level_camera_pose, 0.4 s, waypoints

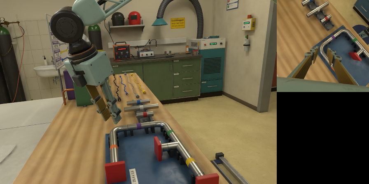R -120 277 653, 20 94 28, 81 0 -58, 42. Base. Camera 394, -2 29 96, 100 6 0
R470569413520594528581500442042 B500500500

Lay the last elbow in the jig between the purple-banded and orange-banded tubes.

R477549411521594528581500442042
